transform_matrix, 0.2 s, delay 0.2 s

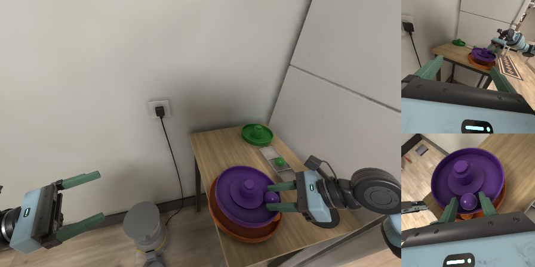R 456 -167 79, 20 71 -68, 96 -27 0, 49. L 366 273 161, 60 -80 -7, -80 -60 0, 110. Base. Camera 213 10 499, 76 9 -64, 12 -99 0
right matrix: 0.187 0.963 0.196 0.456 0.653 -0.270 0.708 -0.167 0.734 -0.004 -0.679 0.079; gripper: 0.049
left matrix: 0.040 -0.799 0.600 0.366 -0.061 -0.601 -0.797 0.273 0.997 -0.005 -0.073 0.161; gripper: 0.110
base: 0.000 0.000 0.000

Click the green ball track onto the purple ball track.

right matrix: 0.192 0.959 0.208 0.463 0.650 -0.283 0.705 -0.168 0.735 0.000 -0.678 0.101
